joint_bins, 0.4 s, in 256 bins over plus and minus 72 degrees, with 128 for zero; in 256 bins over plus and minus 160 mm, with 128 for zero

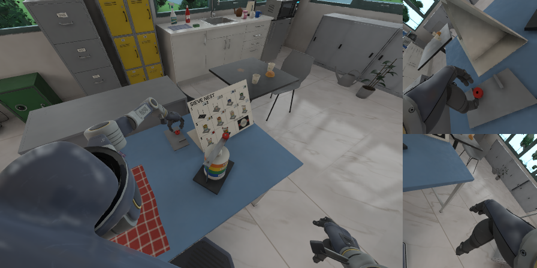R joints 60 -19 -28 126 13 -79 -35, 353 -266 902, 0 1 -100, 100 0 0, 96, tips 15 -12 123, 21 102 125, 4 107 125, -12 107 122, -28 105 102. L joints 57 67 -88 31 112 -53 -71, 575 492 855, 0 1 -100, -88 47 0, 44, tips 15 -18 124, 23 -76 126, 6 -77 125, -10 -40 66, -21 -39 60. Torso joints 652. Base. Head 30 48. Camera 101 41 1511, 58 33 -75, 50 -87 0

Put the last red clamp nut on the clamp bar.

128 128 128 128 128 128 128 255 128 128 128 128 128 128 128 128 128 128 128 128 128 128 128 128 128 128 127 128 128 127 116 128 128 128 128 128 128 128 128 128 128 128 128 128 128 128 128 128 128 128 128 128
